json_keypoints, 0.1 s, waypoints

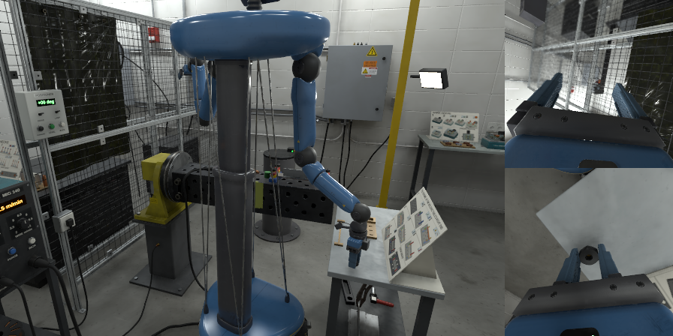R 22 -504 34, -1 -1 -100, 100 -8 -1, 35. L 346 676 732, 46 78 -42, -86 50 0, 94. Base. Camera -1107 -709 791, 81 50 -31, 53 -85 1
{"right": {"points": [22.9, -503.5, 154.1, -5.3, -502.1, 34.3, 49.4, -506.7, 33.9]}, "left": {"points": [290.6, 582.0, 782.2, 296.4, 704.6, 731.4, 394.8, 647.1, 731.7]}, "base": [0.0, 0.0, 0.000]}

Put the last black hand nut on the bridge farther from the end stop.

{"right": {"points": [55.1, -517.6, 182.1, 44.6, -519.1, 62.2, 64.5, -516.9, 62.0]}, "left": {"points": [291.7, 582.5, 782.8, 296.9, 705.1, 731.6, 395.4, 647.7, 731.2]}, "base": [0.1, 0.6, 0.000]}
